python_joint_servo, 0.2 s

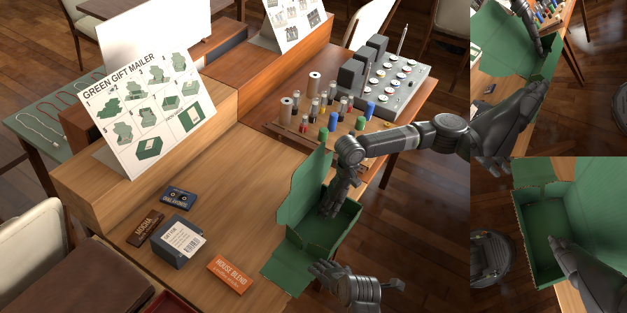R joints 89 21 -88 73 90 -90 16, 490 -92 843, -57 -33 -75, 57 50 -65, 32, tips 56 104 74, 26 143 97, 3 159 94, -17 145 98, -40 123 86. L joints 63 70 -65 128 72 -62 13, 387 221 846, -8 8 -99, -71 69 11, 31, tips 55 -104 74, 27 -144 97, 4 -155 100, -18 -145 97, -40 -123 86. Torso joints 230. Base. Camera 307 773 1858, 43 -56 -70, -79 -61 0
right.servo_j([1.554, 0.363, -1.535, 1.279, 1.575, -1.571, 0.273])
right.gripper.move(0.032)
right.move_thumb(0.056, 0.104, 0.074)
right.move_index(0.026, 0.143, 0.097)
right.move_middle(0.003, 0.159, 0.094)
right.move_ring(-0.017, 0.145, 0.098)
right.move_little(-0.040, 0.123, 0.086)
left.servo_j([1.106, 1.228, -1.131, 2.238, 1.257, -1.082, 0.218])
left.gripper.move(0.031)
left.move_thumb(0.055, -0.104, 0.074)
left.move_index(0.027, -0.144, 0.097)
left.move_middle(0.004, -0.155, 0.100)
left.move_ring(-0.018, -0.145, 0.097)
left.move_little(-0.040, -0.123, 0.086)
torso.move(0.230)
base.move(0.000, 0.000, 0.000)

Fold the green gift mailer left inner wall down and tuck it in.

right.servo_j([1.545, 0.329, -1.554, 1.214, 1.598, -1.621, 0.247])
right.gripper.move(0.018)
right.move_middle(0.004, 0.146, 0.110)
right.move_little(-0.039, 0.122, 0.086)
left.servo_j([1.089, 1.249, -1.134, 2.235, 1.277, -1.052, 0.169])
left.gripper.move(0.030)
left.move_little(-0.040, -0.123, 0.085)
